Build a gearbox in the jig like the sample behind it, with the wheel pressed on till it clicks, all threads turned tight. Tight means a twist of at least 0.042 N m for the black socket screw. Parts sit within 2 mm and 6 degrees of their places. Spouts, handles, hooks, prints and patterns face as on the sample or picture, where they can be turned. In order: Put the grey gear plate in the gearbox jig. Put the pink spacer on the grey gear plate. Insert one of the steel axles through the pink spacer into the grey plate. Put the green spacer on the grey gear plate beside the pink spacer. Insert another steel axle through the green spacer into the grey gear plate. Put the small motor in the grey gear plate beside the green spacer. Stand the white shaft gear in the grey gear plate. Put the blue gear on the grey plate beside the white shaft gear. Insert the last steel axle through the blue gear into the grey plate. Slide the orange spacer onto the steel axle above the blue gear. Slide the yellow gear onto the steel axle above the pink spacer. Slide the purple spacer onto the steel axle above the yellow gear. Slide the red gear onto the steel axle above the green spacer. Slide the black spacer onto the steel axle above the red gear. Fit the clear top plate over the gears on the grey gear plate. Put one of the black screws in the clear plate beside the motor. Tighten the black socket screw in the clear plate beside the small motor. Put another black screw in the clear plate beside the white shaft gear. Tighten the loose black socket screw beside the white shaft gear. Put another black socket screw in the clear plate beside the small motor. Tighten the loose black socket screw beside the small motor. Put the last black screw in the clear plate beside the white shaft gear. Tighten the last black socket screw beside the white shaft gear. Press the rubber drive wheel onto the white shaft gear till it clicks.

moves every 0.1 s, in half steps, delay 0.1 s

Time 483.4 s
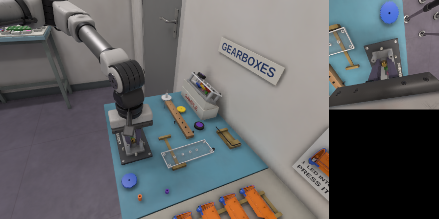C539 R486605338500600500407500464018e421524397

hold
R500506500
R500502500500500500510
hold
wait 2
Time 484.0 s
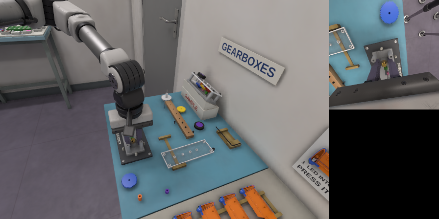C539 R486606338500600500407500464028e421524397

R500498500
hold
hold
hold
R500486500
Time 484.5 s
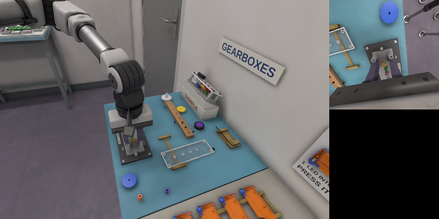C539 R486605338500600500407500464028e421524397

R500470500
R501454501
R503446508500502500494
R511448529
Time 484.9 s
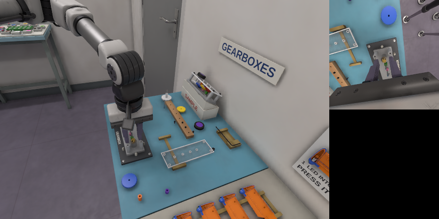C539 R486597339500600500407500464028e419519397

R522458553500500500500e473482508
R531472578e475492507
R536486596e473500508
R541494603
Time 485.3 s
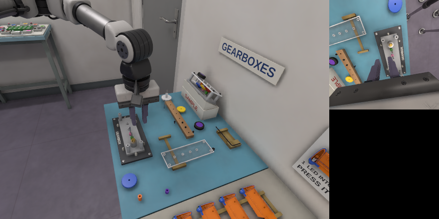C539 R491591353500600500407500464022e414517398

R541500603
R541502603
R541502606
R541502606
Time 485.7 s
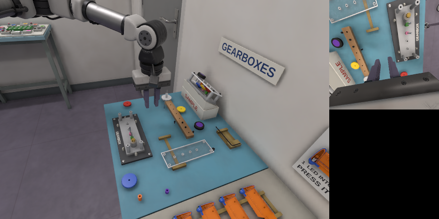C539 R500591374500600500407500464022e413518399

R541502603
R541502600
R538504598
R533506585
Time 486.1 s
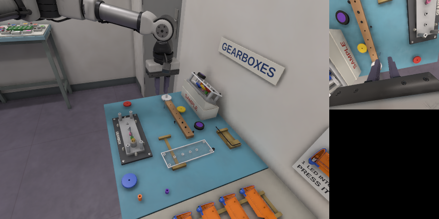C539 R508591395500600500407500464022e418520397

R525510567
R519510542
R511510524
R505508510
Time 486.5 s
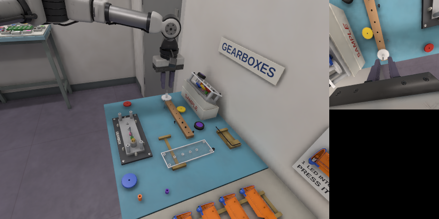C539 R512593405500600500407500464022e422522396

hold
hold
hold
hold
R500508500
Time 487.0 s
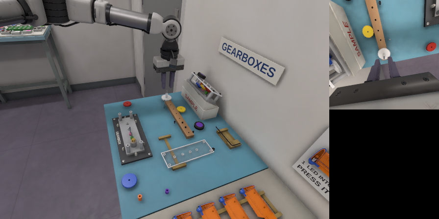C539 R512593405501600500407501464022e422522396

R501516499
R501530499
R501538501
R499540501
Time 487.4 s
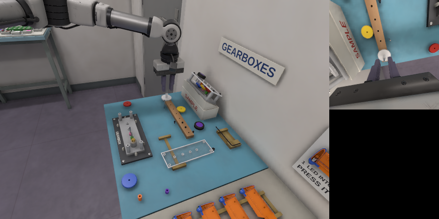C539 R512598405500600500407501464022e423525396

R500532500
R500522500
R500514500
hold
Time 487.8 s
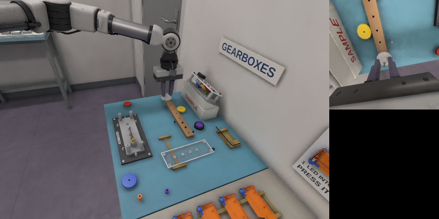C539 R512603406501600500407501464022e423528396

R500502500
hold
R500500500500500500486
hold
R500500500
hold
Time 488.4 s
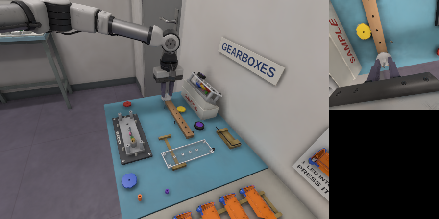C539 R512604405501600500407501464018e423528396

hold
hold
hold
R500500500500500500497
hold
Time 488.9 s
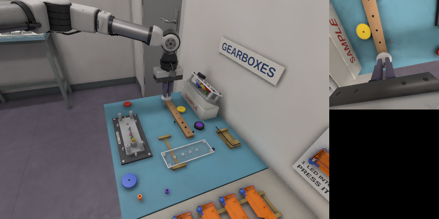C539 R512604405501600500407501464009e423528396

hold
R500486500
R499470499
R488454486
R473450470
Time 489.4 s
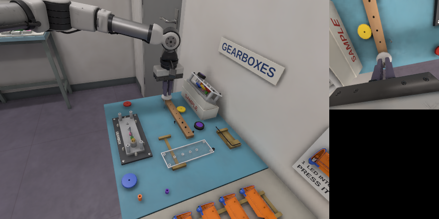C539 R512600405501600500407501464008e422525396

R457452447
R443458429
R433468416
R429476415e440482512
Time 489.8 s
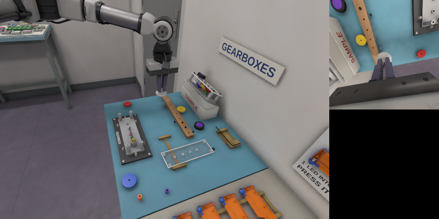C539 R502591394501600501407501464008e411518399

R429478412
R429480412
R430486414
R432496418
